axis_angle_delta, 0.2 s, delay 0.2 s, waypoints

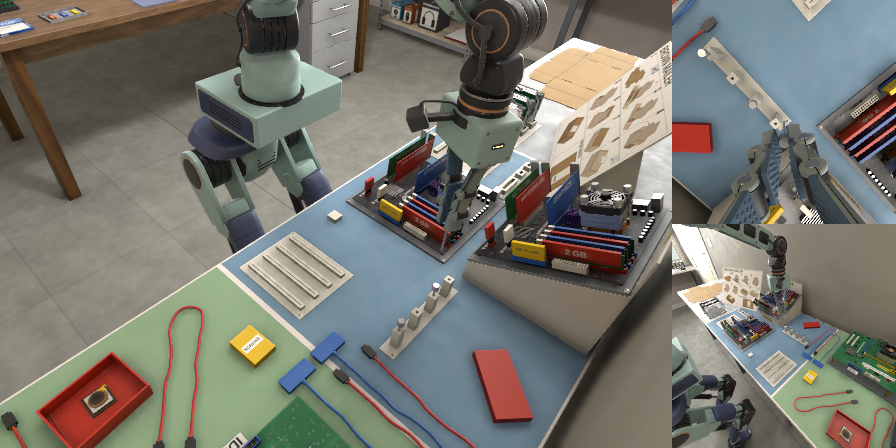R 567 -106 178, 1 -1 -100, -89 45 -2, 10. Base. Camera 771 -612 630, -47 55 -69, 73 68 5

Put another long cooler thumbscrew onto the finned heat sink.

position: -2.3 8.3 0.0; rotation: 0.00 0.01 1.00 48.1; gripper: 0.0
base: 0.0 0.0 0.0
